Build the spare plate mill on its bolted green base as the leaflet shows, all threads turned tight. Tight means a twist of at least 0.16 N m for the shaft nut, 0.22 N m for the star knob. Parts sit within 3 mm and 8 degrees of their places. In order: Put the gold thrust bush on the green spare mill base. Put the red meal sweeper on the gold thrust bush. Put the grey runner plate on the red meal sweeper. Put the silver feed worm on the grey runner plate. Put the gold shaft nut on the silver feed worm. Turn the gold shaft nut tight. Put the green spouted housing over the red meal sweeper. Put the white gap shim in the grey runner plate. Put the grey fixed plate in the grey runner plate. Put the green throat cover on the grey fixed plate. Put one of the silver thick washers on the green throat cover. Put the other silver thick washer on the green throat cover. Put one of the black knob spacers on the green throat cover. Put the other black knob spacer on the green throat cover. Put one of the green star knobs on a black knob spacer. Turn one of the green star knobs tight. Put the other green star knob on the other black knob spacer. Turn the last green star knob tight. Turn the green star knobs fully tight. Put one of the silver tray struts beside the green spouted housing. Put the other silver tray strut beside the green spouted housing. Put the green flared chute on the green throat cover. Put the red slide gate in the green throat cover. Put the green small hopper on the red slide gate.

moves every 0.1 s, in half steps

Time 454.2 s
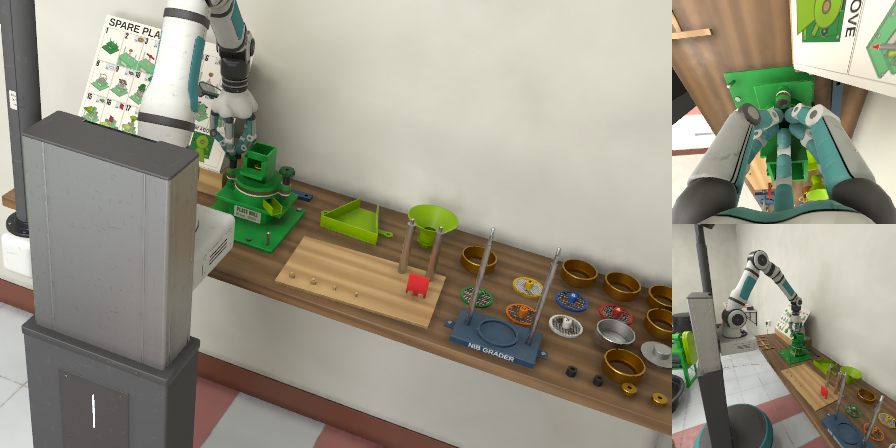C532 R470741701505600498596495526014t500485646i515495647m509512647r491512647l486495647e453617622

R500498497493394502500
R500498497494394500500
R501498498496394502500
R503498497495394503500
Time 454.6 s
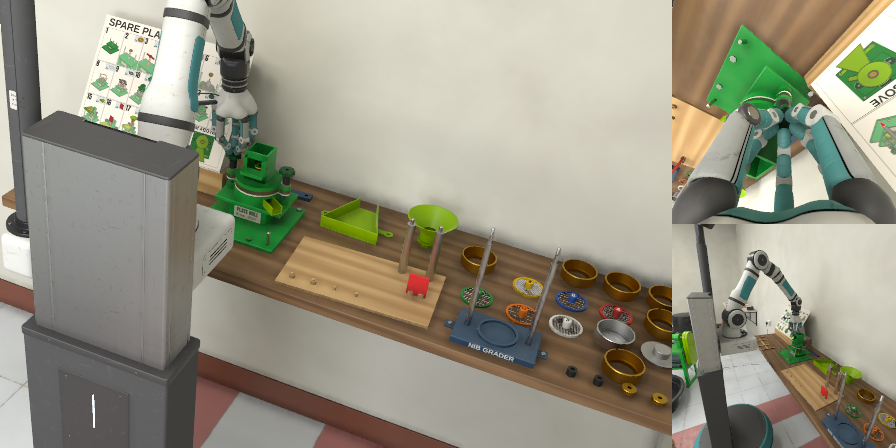C532 R470741701505600498550499586014t500485646i515495647m509512647r491512647l486495647e453617622

R503498497495394503500
R500500497493394502500
R500498497494396500500
R501498498496396502500
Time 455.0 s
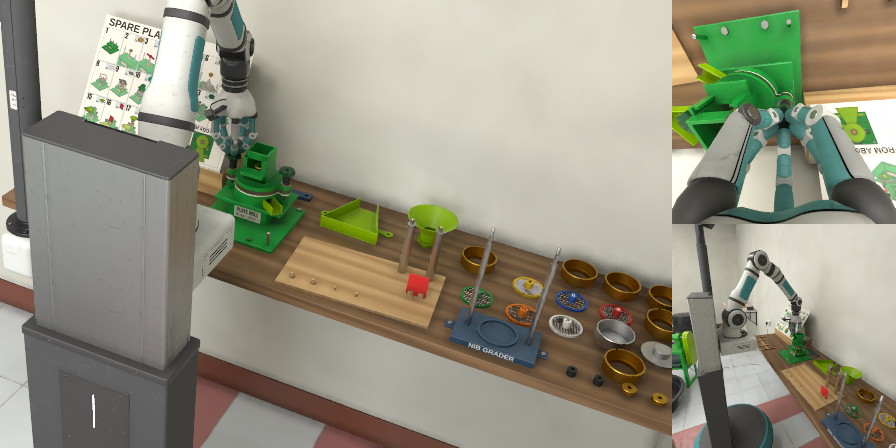C532 R470741701506600498476503597014t500485646i515495647m509512647r491512647l486495647e453617622

R503498497495394503500
R503498497493394502500
R500498497496394502500
R500498497496394502500
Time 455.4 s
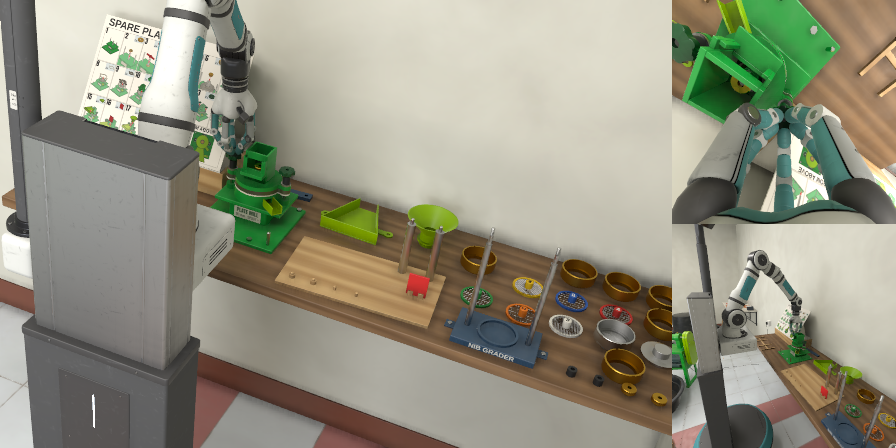C532 R470741701505600498415505552014t500485646i515495647m509512647r491512647l486495647e453617622

R500498497495394503500
R501498498493394502500
R501498498494394500500
R501498498496394502500
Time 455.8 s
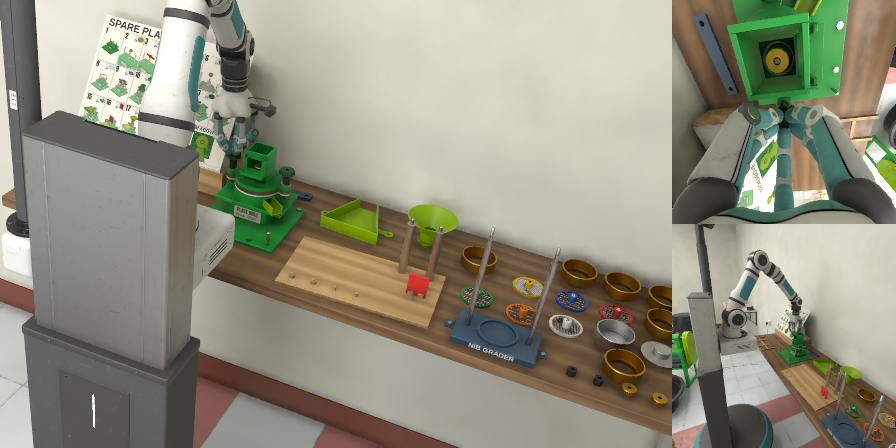C532 R470741701505600498403505476014t500485646i515495647m509512647r491512647l486495647e453617622

R501498496495394503500
R503498497495394503500
R501498498496394502500
R501500498496400502500
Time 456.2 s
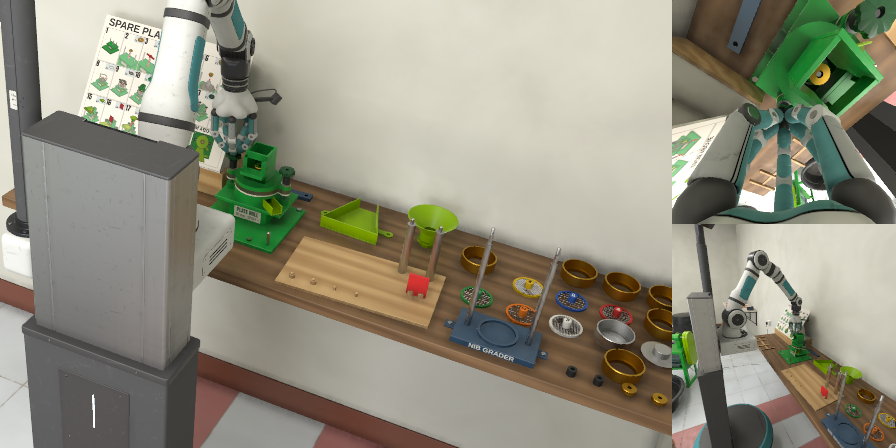C532 R470741701505600498447501415014t500485646i515495647m509512647r491512647l486495647e453617622

R501510496497434500500
R501520496
R501520496500506500500l499500500
R503522497500526500500
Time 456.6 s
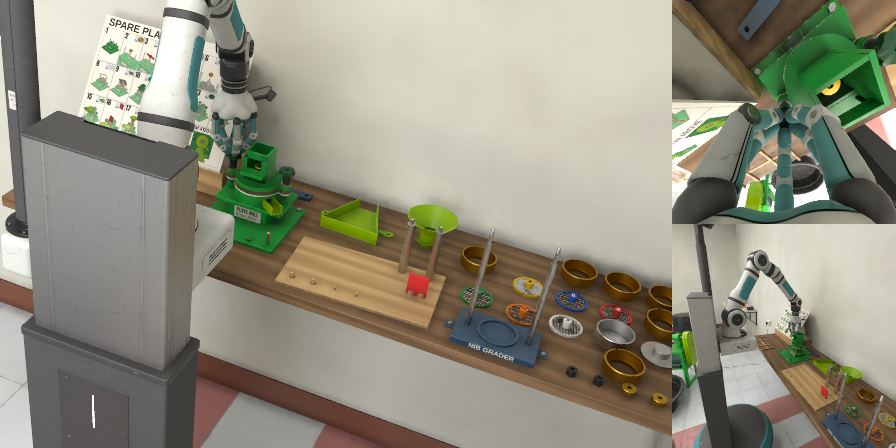C532 R470742701505600499461501408013t500485646i515495647m510511647r492512646l487495646e453617623

R503522497501558498500m499501500
R503522497504590498500m498501500r498500501l498501501
R503522497504606498500l497501502
R504522495504610498500r498501502
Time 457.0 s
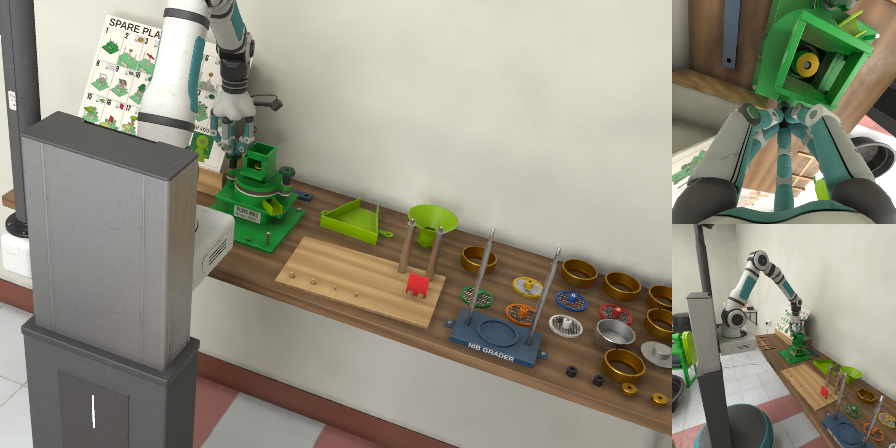C532 R470742701505600498414503449013t500485646i514495647m510511646r492511646l487494646e453618623

R503522497505612497500t500500501m498502501r498501502
R501522496505612497500m497502501l497502502
R501522496504612498500i500501500m497503501r497502502
R501522496504612498500l496502502
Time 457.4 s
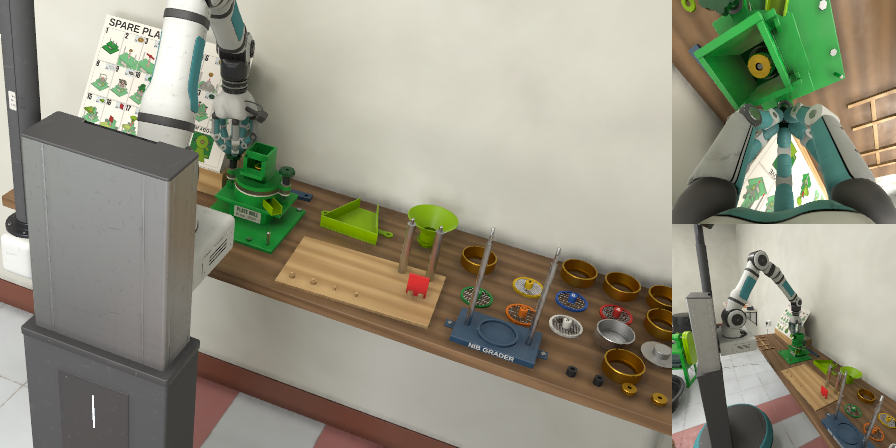C532 R470742701505600499404505526012t500485647i514494646m509510646r492511646l487495646e453618623

R501522496504612498500m498504502r497502503
R500522497504610498500t500500499r497503503
R500522497504610498500i501502501m499505502r497503503
R501522498504612498500l497502501
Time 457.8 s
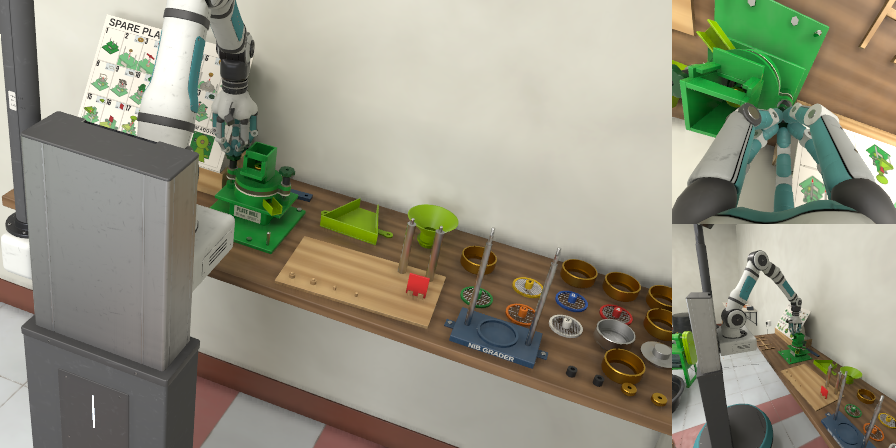C532 R470742701505600499451504587011t500485646i513494646m507510646r492511646l486495647e453618623

R501522498504612498500i502504501m500506502l497502501
R501522498504612498500i503504501r497504503
R501522498504610498500m501506503r497505503
R503522497504610498500t500500501i504504502m502506503
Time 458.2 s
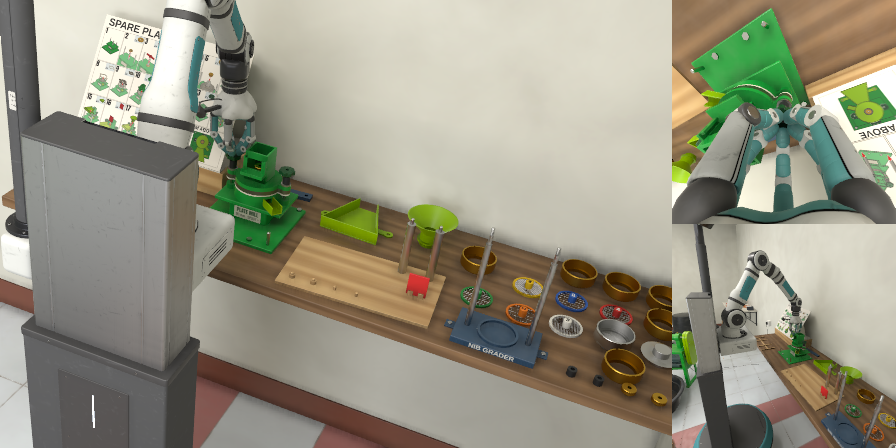C532 R470742701506600498528500596011t500485646i512495645m506511646r491511646l485497647e453618623

R503522497504612498500i505503502m503506503
R501522498507612498500m504506503l498500501
R501522498507612498500t500498501m504506503r498505502
R503522500504612498500i505501502m505505503l498498501
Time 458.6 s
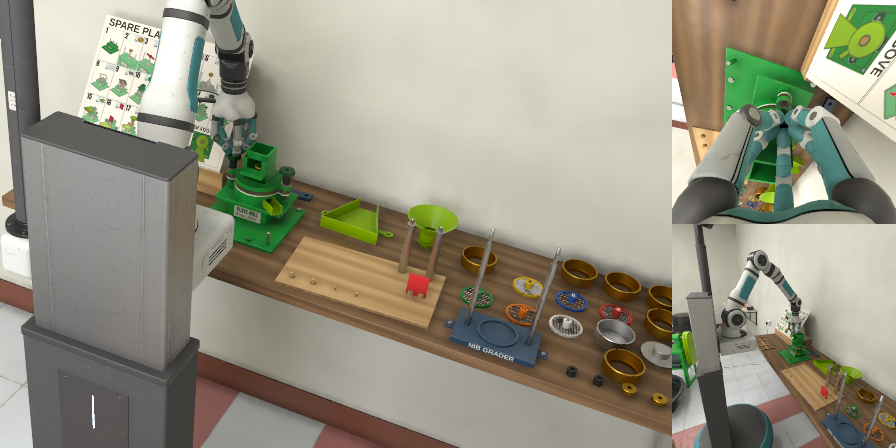C532 R470742701506600499588496546012t500487645i513498646m506513646r491512647l485498646e453618623

R503522500504612498500t500497502i506500503m505505503
R504522498507610498500t500496502i506499503m505505503
R503522497507610498500t500496503m506504503l499496502
R504522498505612497500t500495503i507498503l499495502
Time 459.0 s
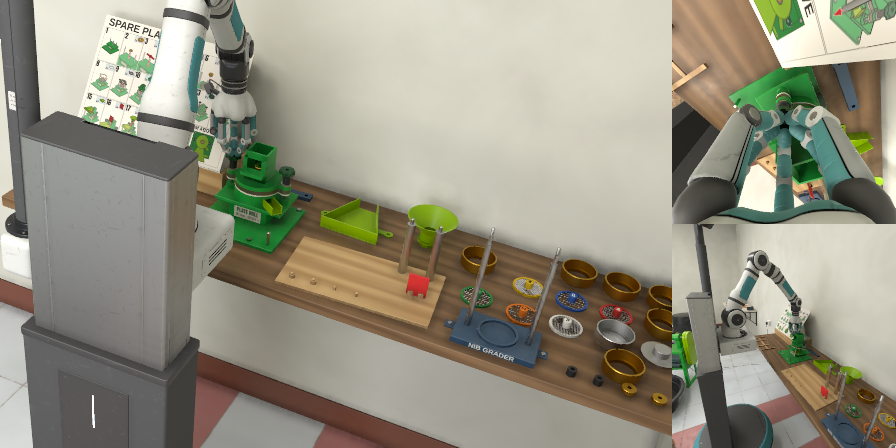C532 R470742701506600498595494469013t500488645i513498646m508513647r491513647l485499646e453618623

R503522497504612498500t500494503i507498503r498503502
R503522497507612498500t500494503l499494502
R503522497505612497500t500493503i506497503m504503502l499493502
R503522497505610497500m503503502l498492502
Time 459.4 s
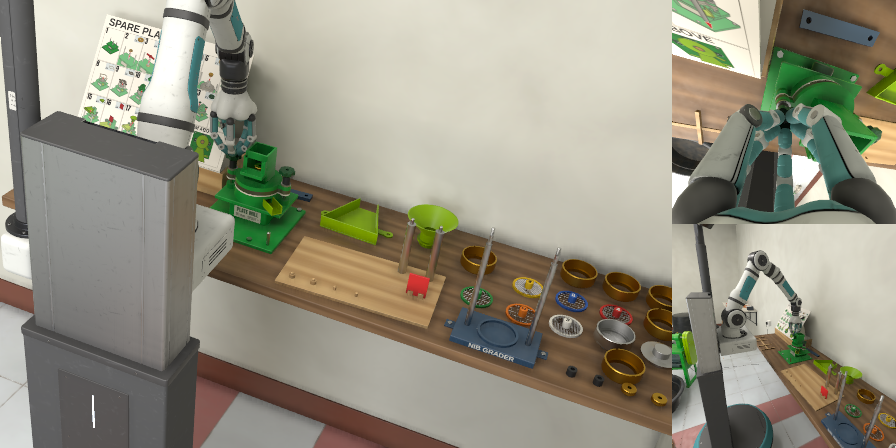C532 R470742701506600498544496410013t500487646i515496647m511512647r492513646l486498646e453618623

R503522497504594498500r496502502l498492503
R501520498503554500500t500493504m501504502l498492503
R501516498500520500500t500493504i504498503l497492503
R501504498l497491503
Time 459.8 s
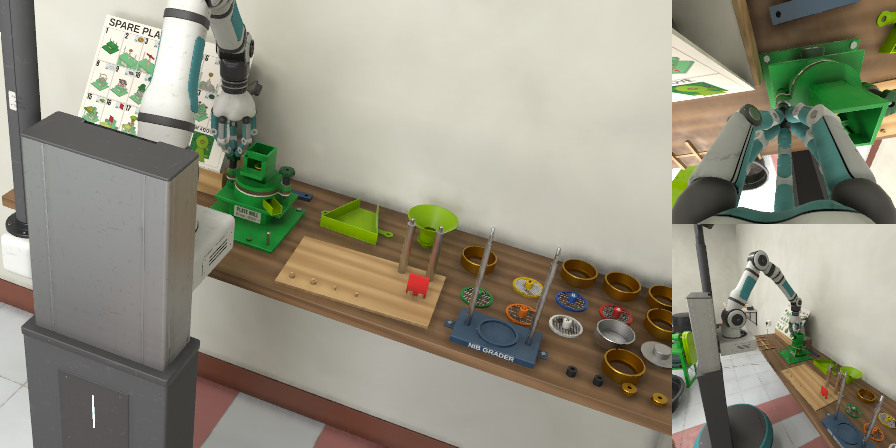C532 R470742701505600498512497401015t500486646i516495647m511513648r491513647l487496646e453618623

R501498498t500492504m500504502r496502503
R503498500t500493503i503498501m499501500
Ri501499500m498498498r501499499
Rt500503498i498500499m498496498r503498498
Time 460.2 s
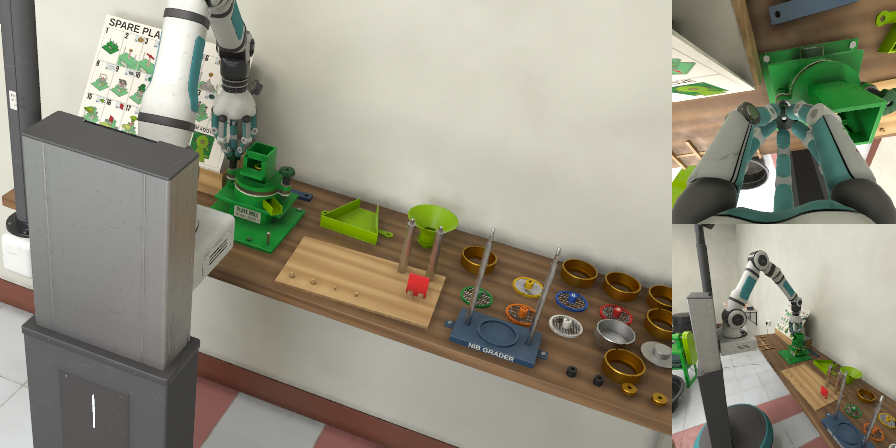C532 R470742701505600497512497401022t500479650i518494649m510514648r488514649l486491648e453618622

Rt500506497i496501498r503497497l498499501
R501500498500486500500i496502498m499498499
R501500498499446502500r501499499l498500500
R501500496496410502500i499501499l498501500
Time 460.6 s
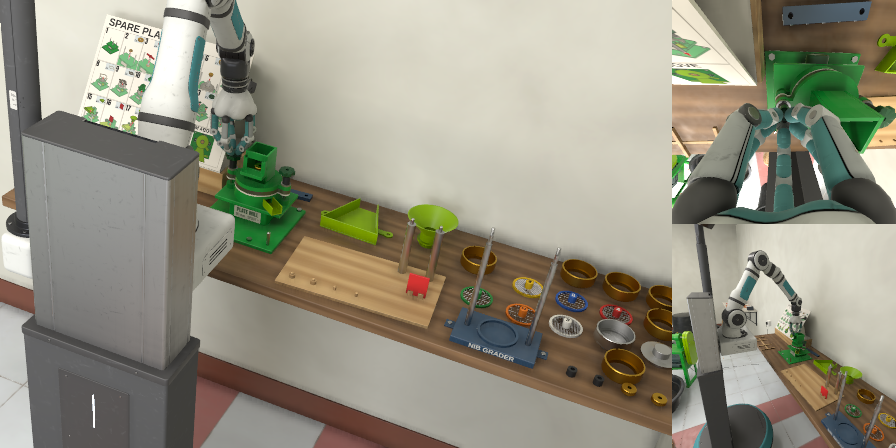C532 R470742701505600498537496407014t500484647i515495647m509512647r491512646l486491647e453617622

R501500496494396500500
R500498497494394500500l498502501
R501498498495396503500l499503500
R503498497495396503500l500503500
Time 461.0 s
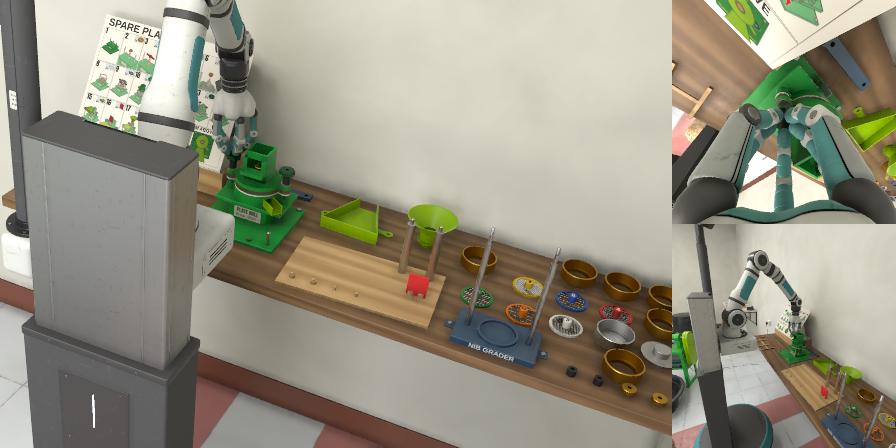C532 R470742701506600498591494460014t500485647i514496647m509512647r491512646l484493648e453617622

R503500497493394502500l502502499
R500498497493394502500
R500498497495394503500
R501498498495394503500
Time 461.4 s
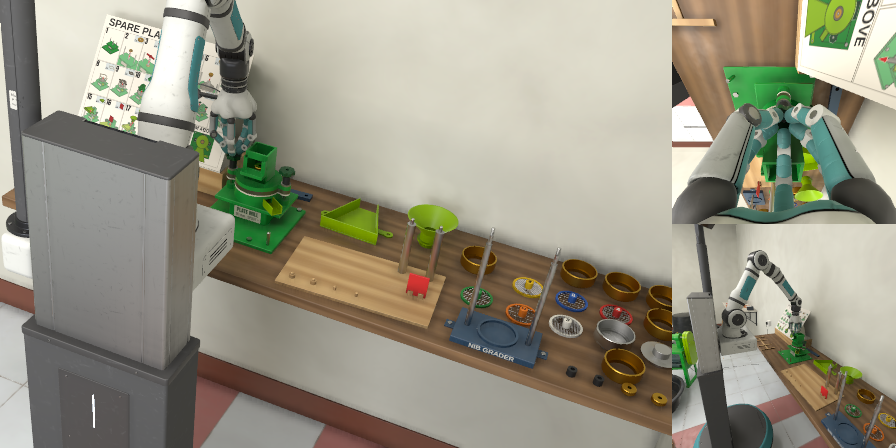C532 R470742701506600498593495536014t500485647i514496647m509512647r491512646l485495647e453617622

R503500497493394502500
R501500498493394502500
R501498498495394503500
R503498497495396503500
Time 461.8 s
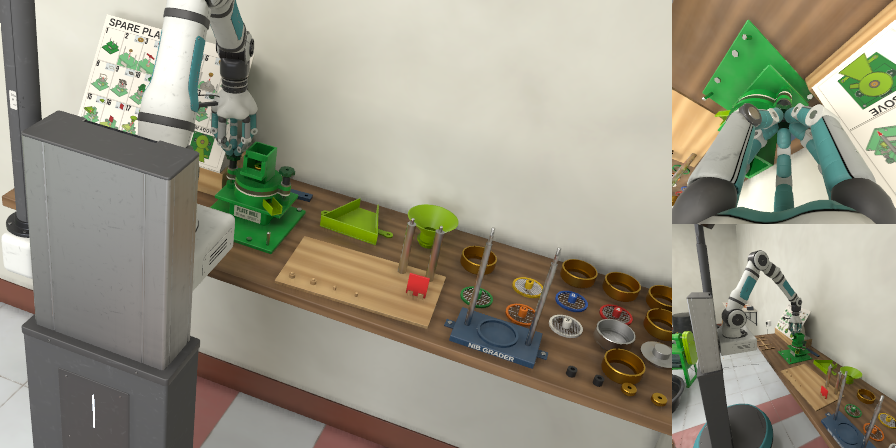C532 R470742701506600498541500591014t500485647i514496647m509512647r491512646l485495647e453617622

R501498496496396502500
R500498497494394500500
R501498498493394502500
R501498498493394502500
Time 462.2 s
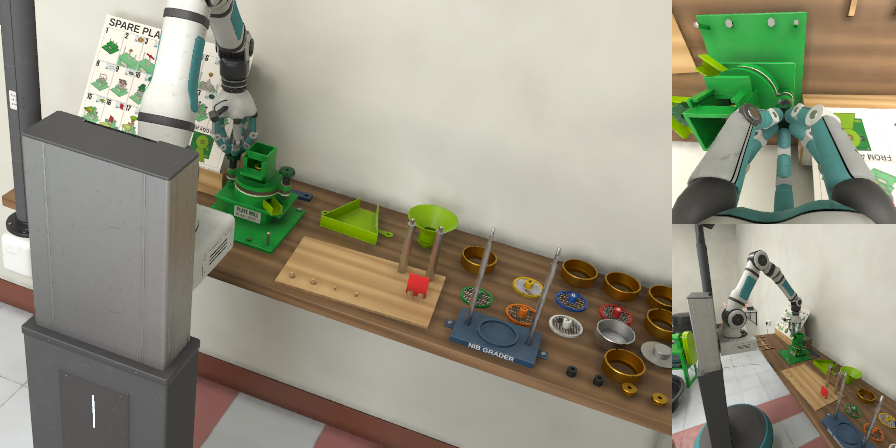C532 R470742701506600498466504594014t500485647i514496647m509512647r491512646l486495647e453617622

R503498497495394503500
R501498496495394503500
R500498497493394502500
R501498498494394500500
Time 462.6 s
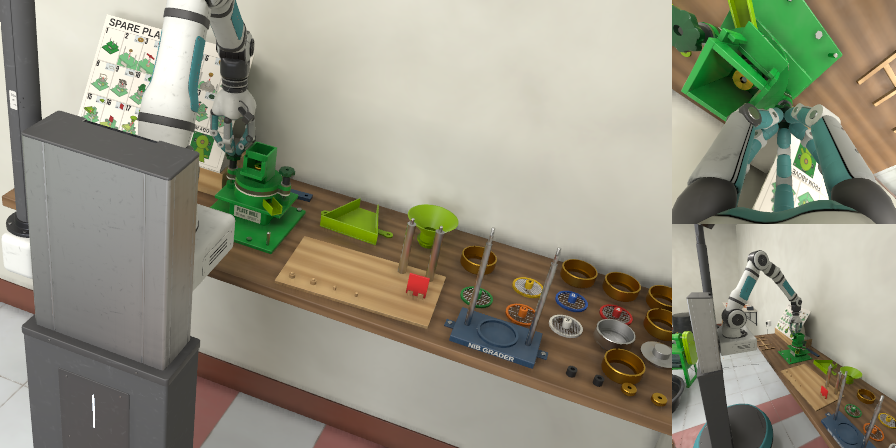C532 R470741701506600498410506543014t500485647i514496647m509512647r491512646l486495647e453617622

R501498498496394502500
R501498496495396503500
R501498496493396502500
R501500498493394502500
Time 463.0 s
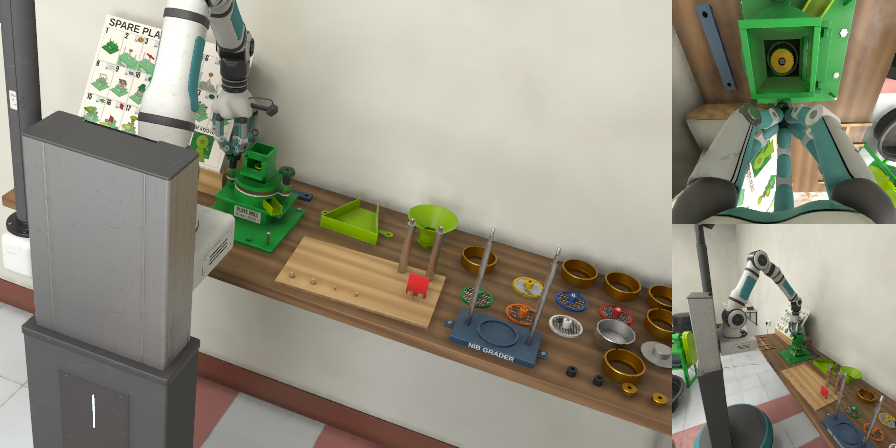C532 R470741701506600498406505467014t500485647i514496647m509512647r491512646l486495647e453617622

R501498498495394503500
R501498498495396503500
R503506497497426500500
R501518496500466500500
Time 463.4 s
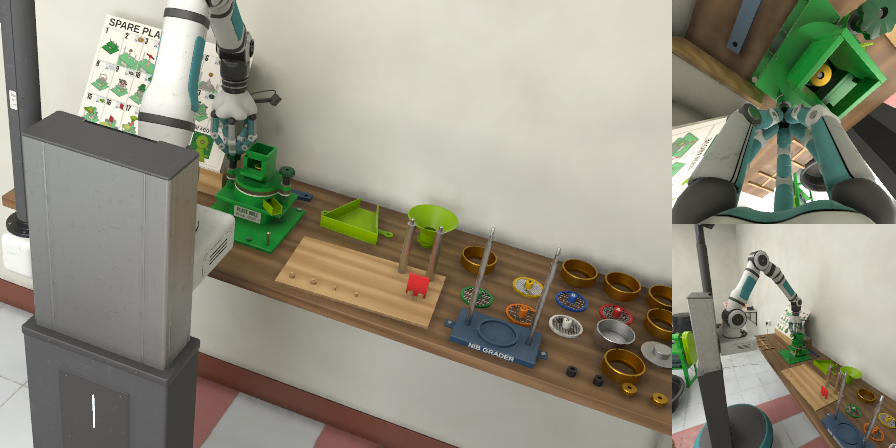C532 R470742701506600498442502418014t500485647i514496646m509512647r492512646l487495646e453617623

R501520496500500500500
R502522494500520500500
R504522495501552498500l498501501
R504522495504586498500t500501499r498501502
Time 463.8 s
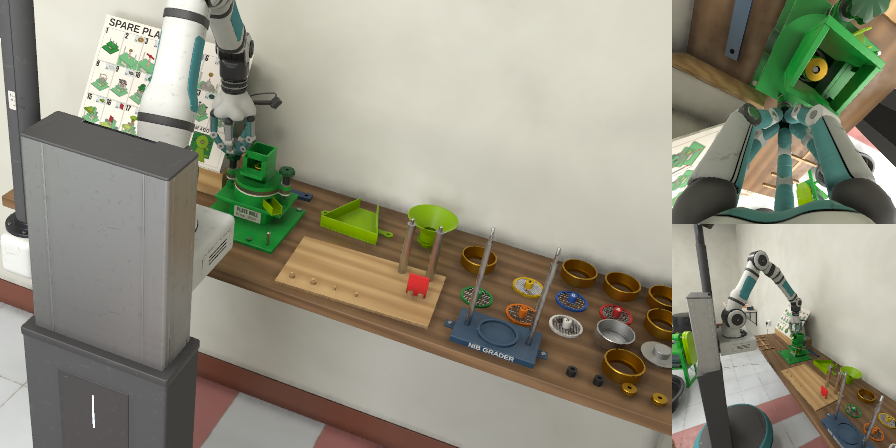C532 R470742701506600499424503435013t500484647i514495646m510511646r493512645l487494645e453618623

R504522495504604498500m499502501l497502502
R502522494504610498500t500502499r497501502
R501522496504612498500r497501503
R501522496504612498500m498503502l497502502
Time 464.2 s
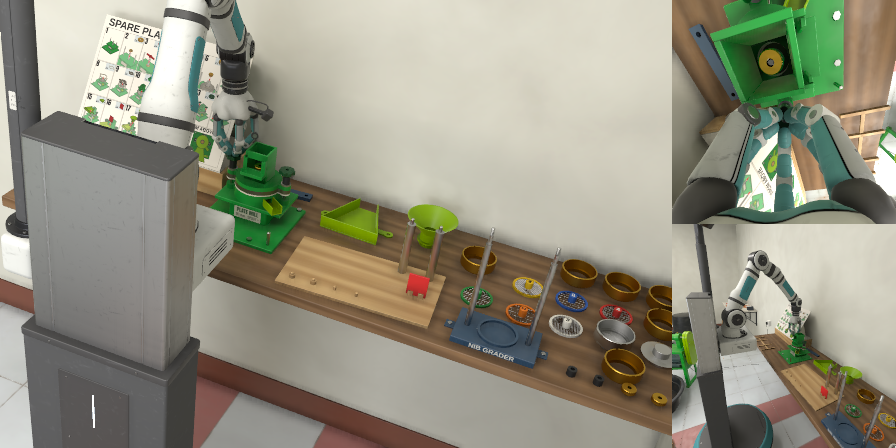C532 R470742701505600499400505508013t500484647i514495646m509510646r493511646l487494646e453618623

R501524496504612498500t500503499r496502503
R501524496504612498500m498504502l496502502
R501524496503612497500m499505502l496503502
R501524496504612498500t500504498r496504503
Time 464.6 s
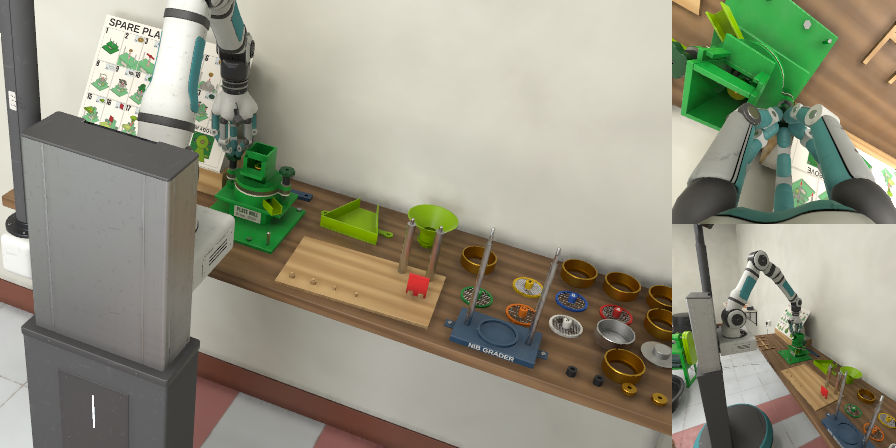C532 R470742701506600498436505577012t500484647i513495646m508510646r492510646l486495647e453618623

R500524497505610497500i502501501m499506502r496504503
R500526497505610497500t500504498m500506503
R498526499504612498500t500504498i503501502m500506503r496504503
R498526499506612500500t500504498
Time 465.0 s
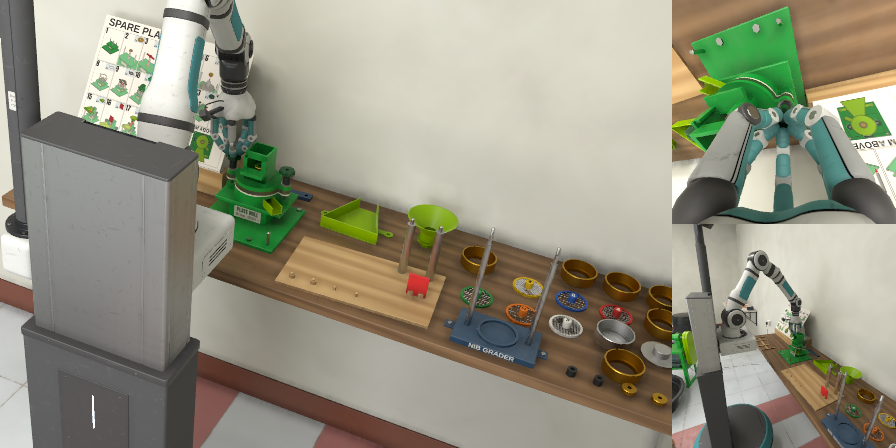C532 R470742701506600498510501599013t500484647i512496646m507511646r490511647l486497647e453618623

R501526498506612500500m501506503r497505502
R501526498506612500500m502507503l497500500
R501526498506612500500t500499501i505501503l498498501
R501526498507612498500t500498501i506501503m503508504
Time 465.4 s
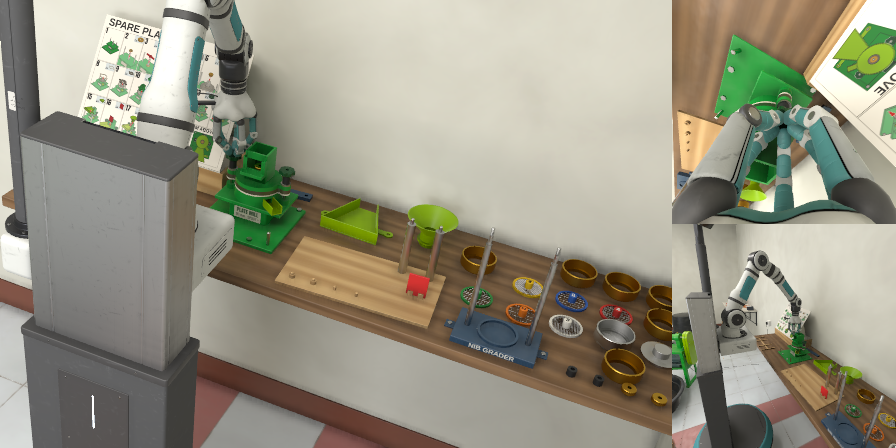C532 R470743701506600498578496562011t500488645i511496645m507511646r491513647l484499646e453618623

R503526500507612498500t500497502i507501504
R503526500507612498500i508500504m504508504l499496502
R504526498506612500500t500496503i509500504
R504526498506612500500t500495503r497502502l499495502
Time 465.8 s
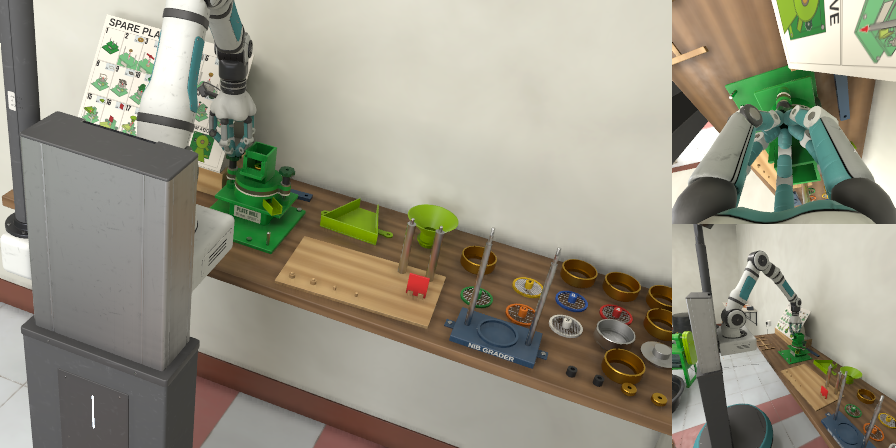C532 R470742701506600498599494488012t500488645i512496646m508512646r492514647l485500646e453618623

R504526498507612498500i510500504m504508504l499494502
R504528498507612498500t500494503l498493502
R503528500507612498500t500493503i510499504m503507503r494500502l498492502
R501528498505612497500r494499503l498491503
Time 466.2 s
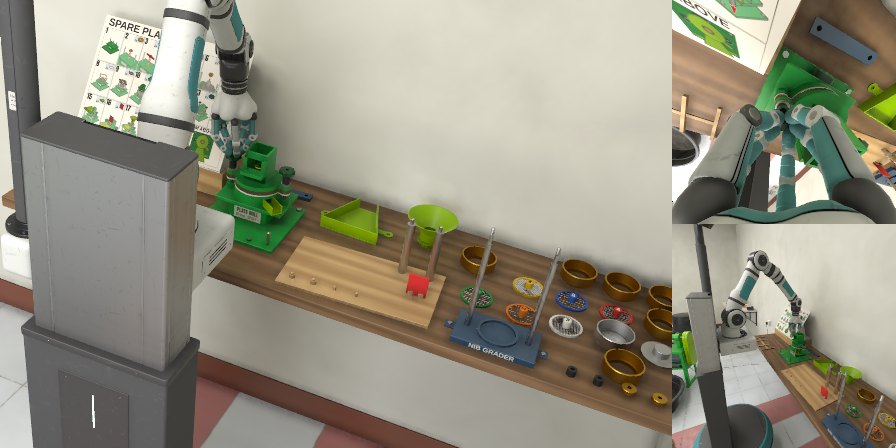C532 R470742701507600498561494421014t500488645i514496646m510511647r496517647l486500646e453618623

R500528497506612500500t500493504m502508503r491497503l498491503
R501526498507594501500t500492504r489496502l498490503
R501522498504552501500t500492504r487495502l497489503
R500514500t500492504m500508502l497488503
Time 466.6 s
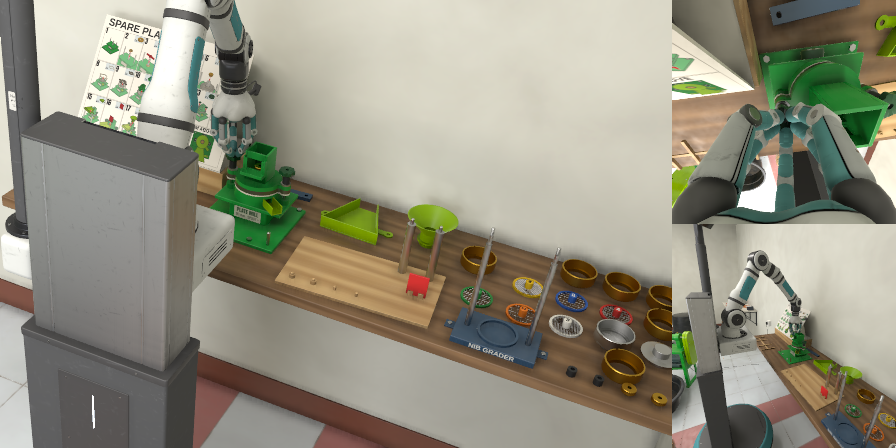C532 R470742701507600498514497401013t500487646i516495647m511512647r493513646l488495646e453618623

R501504498t500492504r489498502
R501496498l495493503
Rt500493503i503499502m499500500
Rt500498500i495500498m499495498r504501499l497496501
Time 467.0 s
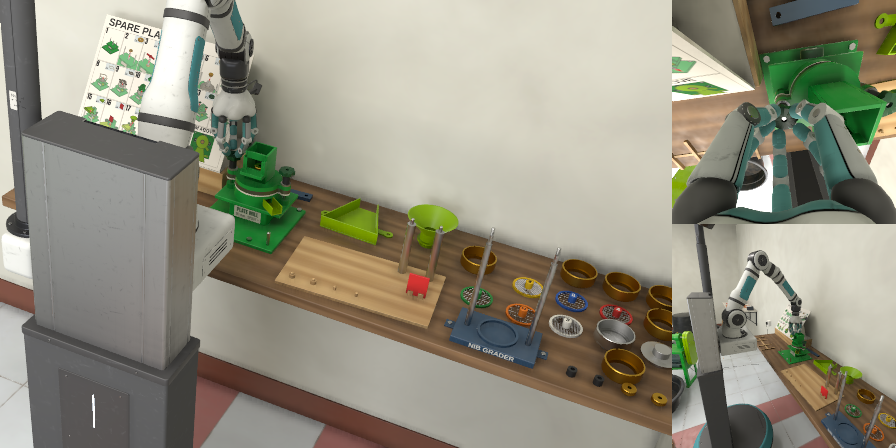C532 R470742701506600498513497401025t500479650i521495650m510518649r484511648l485489648e453617622

R501500498500502500500t500504498i493500497m499494498r507501499l498497501
Rt500506497m499495498l498498501
Rl498502501
R501496496500500497500t500499498i501500499m502501499r500503499l495502500
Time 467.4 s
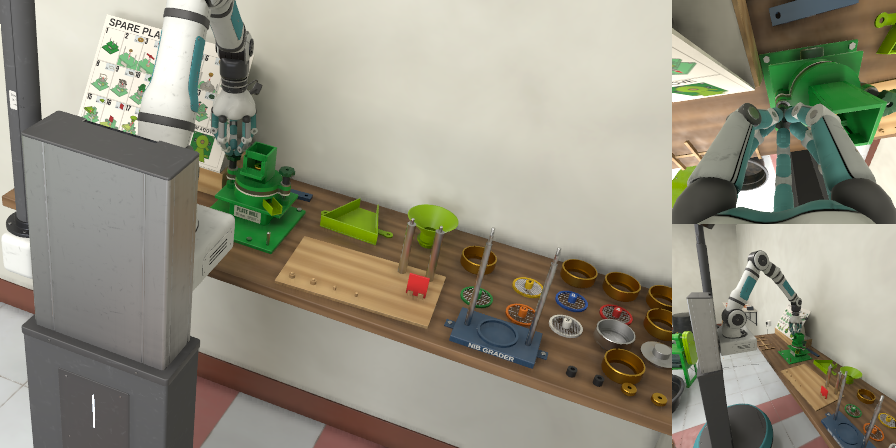C532 R470742701506600498513497401015t500484647i515495647m509513647r490512647l485489648e453617623

R501486496496496489500t500495500i505499500m504504500r497505500l492499500
R500482497492478485500t500498500i502499500m502502500r499503500l497503499
R500490500489444491500t500496500i504498500m503503500r497504500l497503499
R501498498485414495500t500494500i506498500m503505500r496505500l496502499
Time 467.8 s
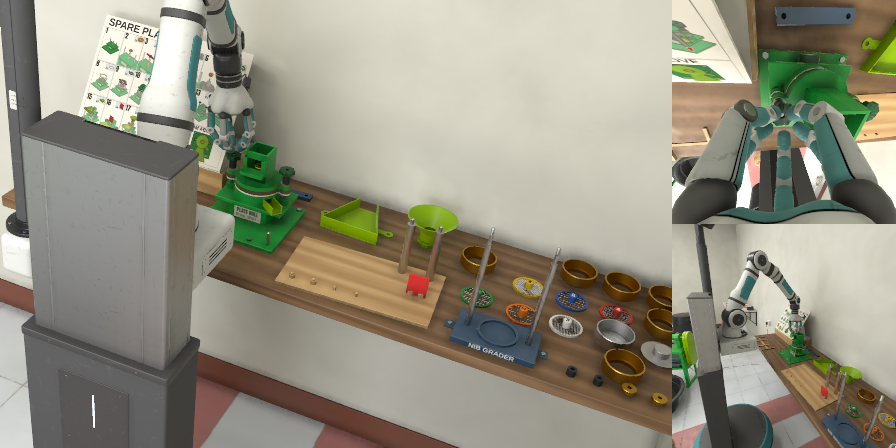C532 R470739701515599495539489409024t500480646i518494646m512516646r488516647l480492647e451617623

R503500497483398498500t500491500i509497500m505508500r494508500l493499499
R500500497480392499500t500492500i508498500m505507500
R500502497479390500500
R500502497476388500500t500498500m503503500
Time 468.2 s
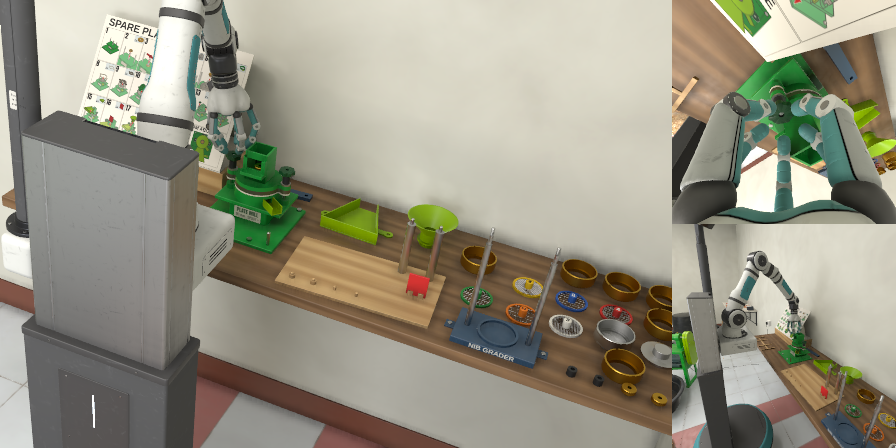C532 R470740701520598494592479466041t500471646i527491646m517523646r483523647l473491646e450618623

R500502497473388501500
R500502497473390501500
R501502498472390502500
R503502497472390502500m500499500
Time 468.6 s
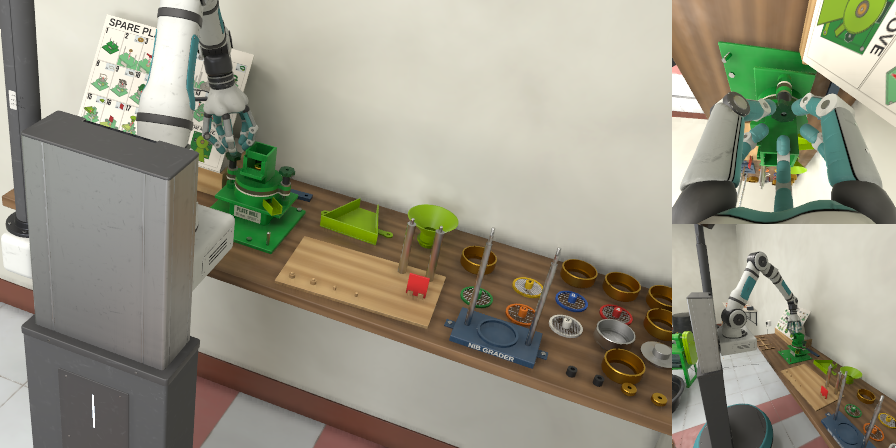C532 R470740701525596492586481548042t500471647i527491646m518524646r483522646l473491646e449618624

R501502498470394501500
R500506497474410499500
R500518497483436498500
R500526497491460498500
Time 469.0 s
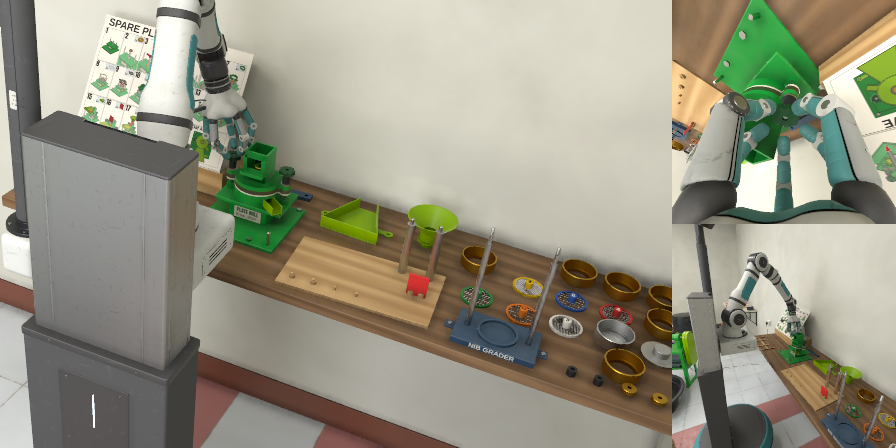C532 R470743701530595493545492589042t500471647i527491646m518523646r483523647l475490646e448619626

R501526496497472497500l498501501
R503520497498482499500t500503500i497501500m498499500r502498500l500502501
R504510495500492500500t500505500i496501500m497497500r503496500l502502501
Rt500505500i495501500l497501501
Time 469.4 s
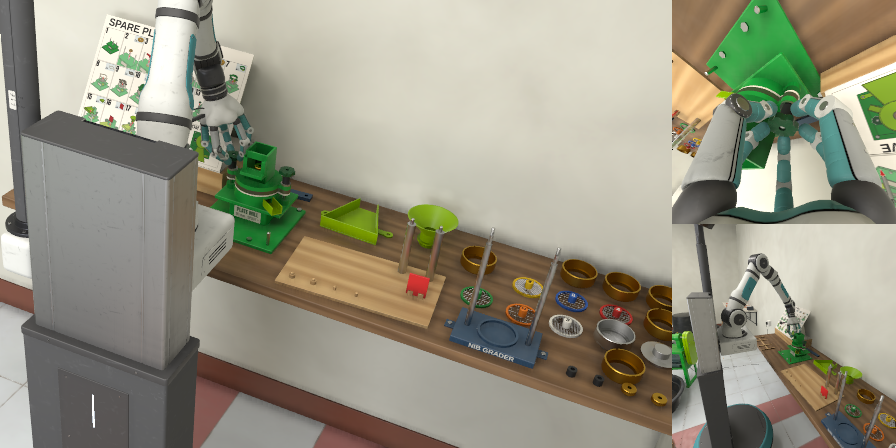C532 R470746701532594495534493594036t500474647i525492647m516522646r485521647l476491646e447620627

Rt500505500i495501500m498497500r503496500
Rt500505500i495502500m498497500r500500499
Rt500500499i500501500m498497501
Rt500499499i501500499m498497500r500500499
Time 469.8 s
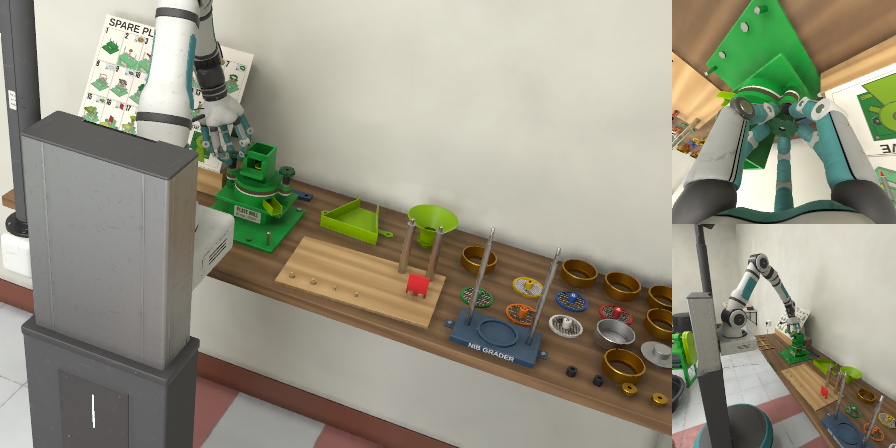C532 R470746701532594495534493594034t500476647i523493647m514519647r484521647l476491646e447620627

Rt500505498i494502497m497496498r504494498l504502499
Rt500514495i483505492m492489493r510486493l513506494
Rt500520491i475508486m486481486r515479487l522509487
Rt500521489i473508484m485479484r516478485l524510485
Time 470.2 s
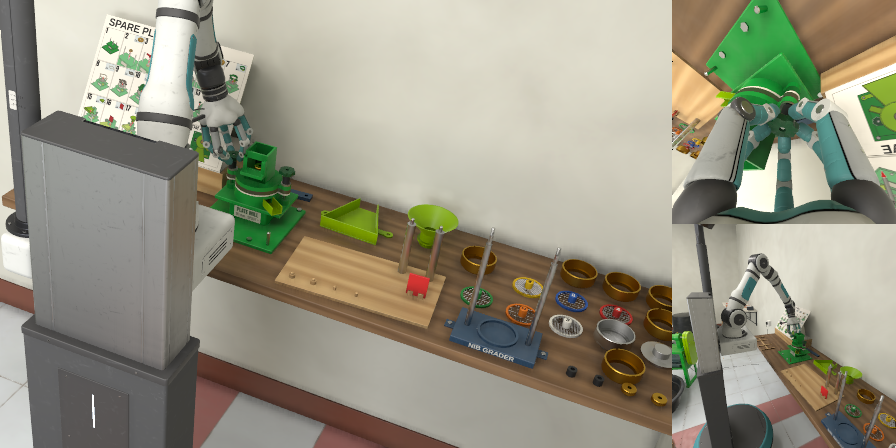C532 R470747701532595495534493594029t500478647i521494646m513518646r487520646l478491645e448620627

hold
hold
R504498498503520500500r514478485
R503498500504538501500
R503498500507548501500
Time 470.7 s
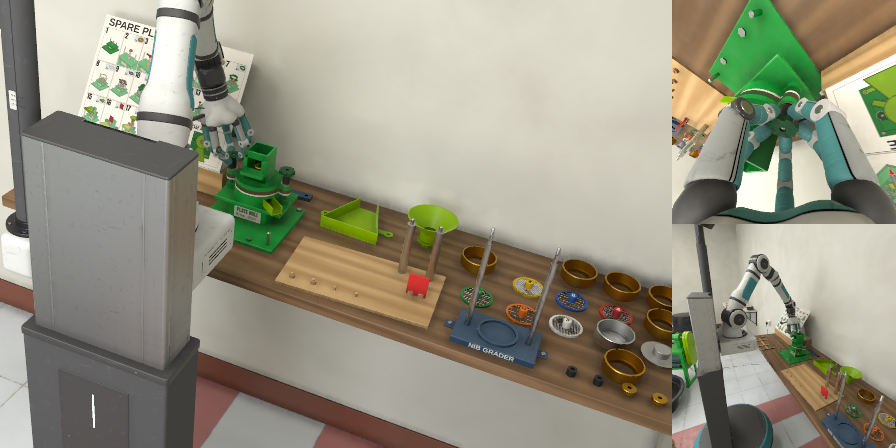C532 R470747701532595492546492589029t500478647i520492646m515517646r489520646l477493645e448621629

R503498500506550500500i475509484m483481485r511476486l524506486
R502498501506550500500i475512483m480483485r507476487l523504487
R500498503506546500500m477485485r504474487l523501488
R500498500504536498500i477516483m477487486r502473487l525498486
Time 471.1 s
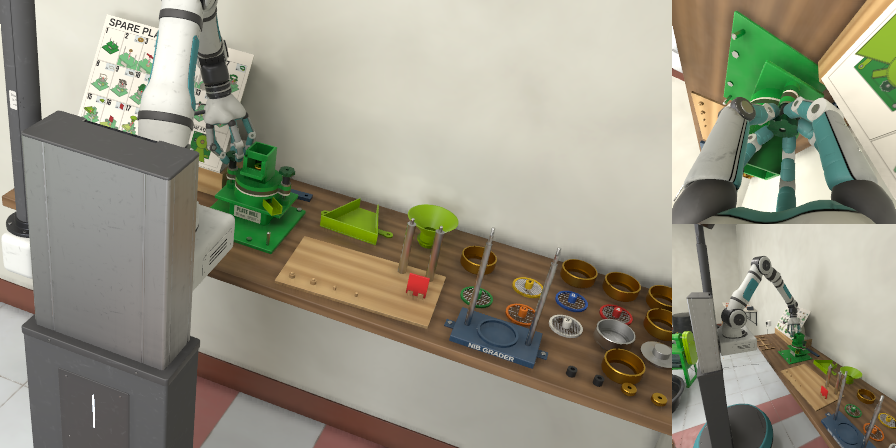C532 R470747701529595485572489568029t500477647i517489646m517512644r493522645l476497645e449623632

R501496498504526498500i480517484m477490488r501473487l527495485
R501494496503522500500t500521488i482518485m477492489r500472488l528493485
R501494496502522501500i483519485m476494490r499472488l529492485
R500498497500498500500i483520485m475495490r498471487l529491484
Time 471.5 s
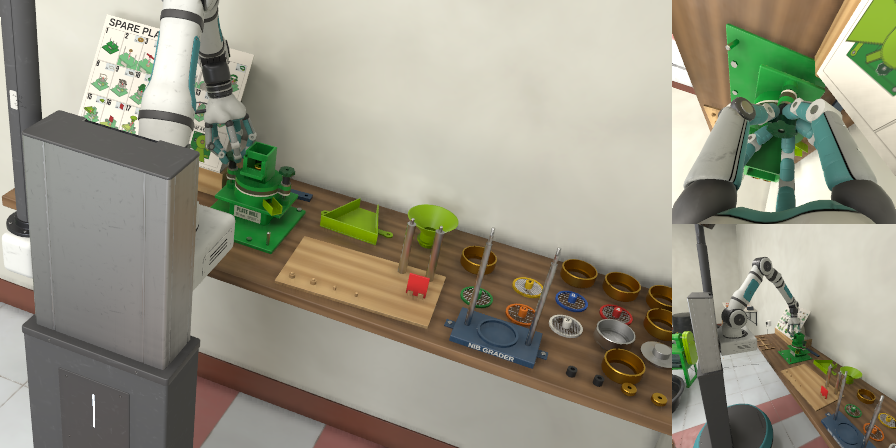C532 R470747701528595482582487556027t500478647i516492645m517512643r489519646l476495646e449624633

Ri483516486m475494489r504473486
Ri484509489m480489488r513478485l528504484
Ri485504490m483486487r518481485l526507484
Ri484501490r519484486l523511486
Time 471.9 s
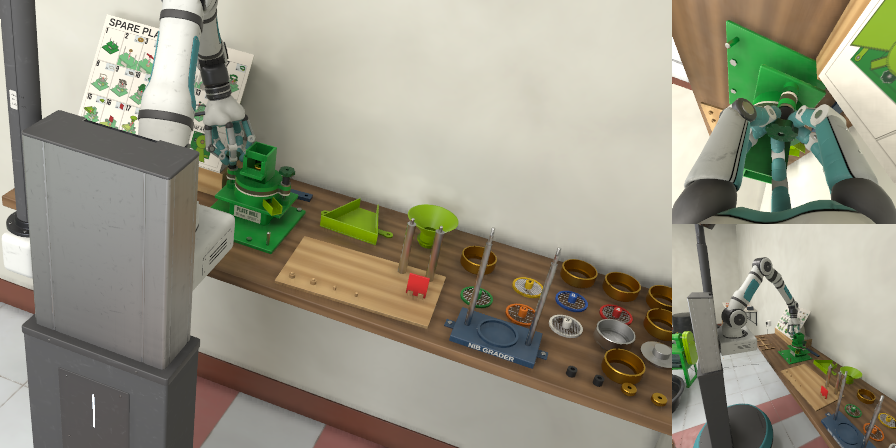C532 R470748701529594483578486561026t500480646i515501643m509518645r480513646l481486644e448624633

R501488498t500513493i488500493m488488491r514487490l517509490
R501484498502500504500t500505498i496501498m495496497r505495497l506503497
R500480497503500505500t500499500i500501500m499500500r499500500l500499500
R500478497503500505500i500501500m500501500l500499500
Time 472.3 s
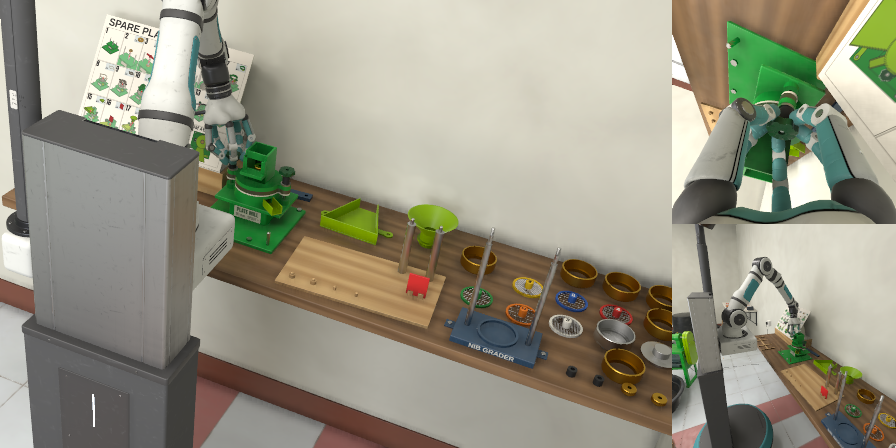C532 R470747701528595484578487561030t500477647i519500646m511520646r480514647l479486645e449623633

R501478496502498504500t500500499i499500498r499500499l500499499
R501482496500488503500i497501497l499500499
R501488496499476504500t500500498i496500496m500501499r497502499l497499500
R501496496496454505500t500497498i500497497m503503499r499506500l494501501
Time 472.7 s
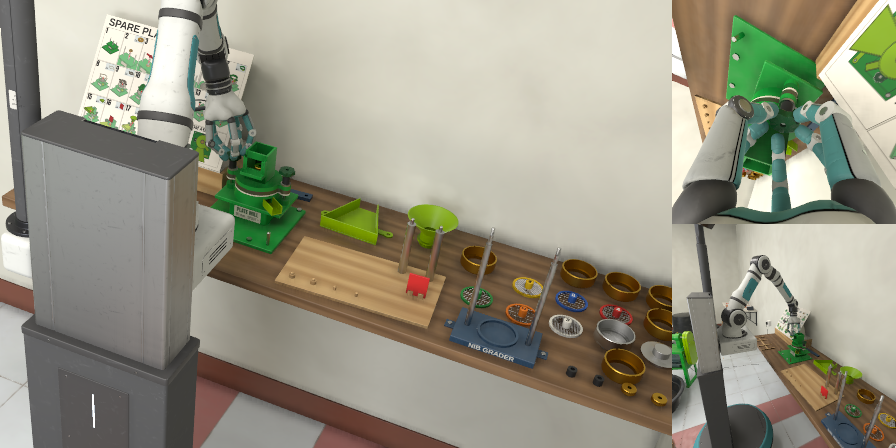C532 R470745701528595487570489570034t500475646i523500646m511521645r479515646l477485644e449621630

R502500494495436503500t500495499i503494499m506504500r501507501l494503502
R501502493493436502500t500496500i505493500m505503501r503506501l495504502
R501502493494452500500t500497501i502492502m503499502r506503501l497505502
R501500496497474500500i503495502m500497501r506499500l501505501
